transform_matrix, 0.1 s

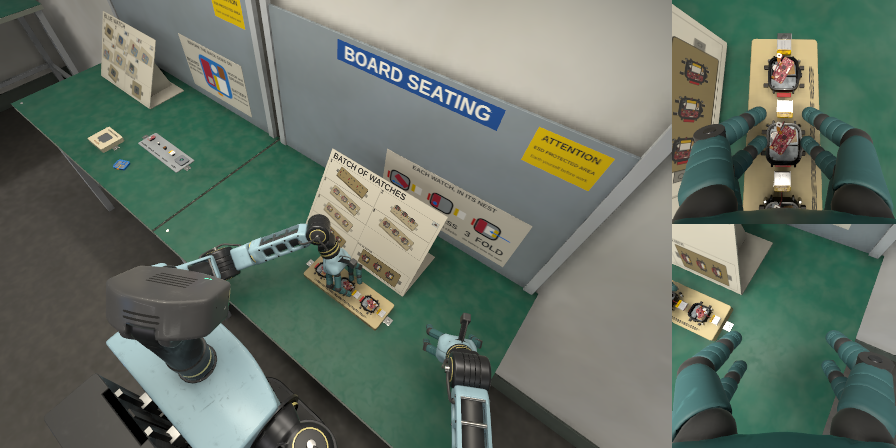R 483 -326 985, 51 25 -82, 43 -90 -1, 87, tips 19 -52 131, 19 52 131, -19 52 131, -19 -52 131. L 490 -9 870, 0 -53 -85, -100 -1 0, 36, tips 19 26 131, 19 -26 131, -19 -27 131, -19 27 131. Base. Camera 63 -309 1891, 46 38 -81, 64 -77 0
right matrix: 0.744 0.426 0.515 0.483 0.346 -0.905 0.248 -0.326 0.571 -0.006 -0.821 0.985; gripper: 0.087; thumb: 0.019 -0.052 0.131; index: 0.019 0.052 0.131; middle: -0.019 0.052 0.131; ring: -0.019 -0.052 0.131
left matrix: 0.005 -1.000 0.003 0.490 -0.848 -0.006 -0.531 -0.009 0.531 0.000 -0.848 0.870; gripper: 0.036; thumb: 0.019 0.026 0.131; index: 0.019 -0.026 0.131; middle: -0.019 -0.027 0.131; ring: -0.019 0.027 0.131
base: 0.000 0.000 0.000

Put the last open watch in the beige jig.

right matrix: 0.744 0.426 0.515 0.483 0.346 -0.905 0.247 -0.327 0.571 -0.006 -0.821 0.985; ring: -0.019 -0.051 0.131
left matrix: 0.011 -1.000 0.006 0.490 -0.848 -0.013 -0.530 -0.009 0.530 0.001 -0.848 0.863; middle: -0.019 -0.018 0.129; ring: -0.019 0.017 0.129
